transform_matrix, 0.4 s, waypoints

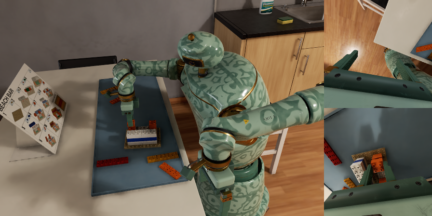R 478 -112 87, -1 0 -100, -27 -96 0, 30. L 352 433 194, 0 0 -100, 0 -100 0, 110. Base. Camera 590 838 792, -22 -80 -56, -95 29 -5
right matrix: 0.964 -0.267 -0.011 0.478 -0.267 -0.964 0.001 -0.112 -0.011 0.002 -1.000 0.087; gripper: 0.030
left matrix: 1.000 0.000 -0.001 0.352 0.000 -1.000 0.000 0.433 -0.001 0.000 -1.000 0.194; gripper: 0.110
base: 0.000 0.000 0.000

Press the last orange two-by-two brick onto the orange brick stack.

right matrix: 0.964 -0.267 -0.011 0.479 -0.267 -0.964 0.001 -0.113 -0.011 0.002 -1.000 0.081; gripper: 0.021
left matrix: 1.000 0.000 -0.001 0.352 0.000 -1.000 -0.001 0.433 -0.001 0.001 -1.000 0.194
